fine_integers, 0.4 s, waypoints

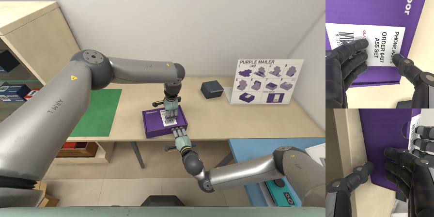R 496 -82 39, 87 19 -45, 44 10 89, 17, tips 0 -18 145, 23 16 147, 0 16 146, -23 16 146. L 603 -38 95, 14 3 -99, 96 22 15, 39, tips 0 30 145, 23 -26 146, 0 -27 146, -23 -28 146. Base. Head 0 50. Camera 131 -1 694, 64 0 -77, 0 -100 0
49606,-8156,3881,13904,17360,10711,1706,0,-1841,14500,2303,1606,14650,0,1635,14630,-2303,1622,14618,60280,-3846,9549,18987,23749,1686,3892,0,2959,14463,2303,-2625,14620,0,-2703,14620,-2303,-2773,14622,0,0,0,-11,8724

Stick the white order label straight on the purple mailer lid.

49687,-8137,3847,13924,17384,10699,1767,0,-1898,14509,2303,1665,14675,0,1657,14651,-2303,1633,14616,56596,-4478,9269,19008,23748,1692,4869,0,3012,14452,2303,-3888,14829,0,-3672,14839,-2303,-3352,14730,-6,-4,-1,-13,8723
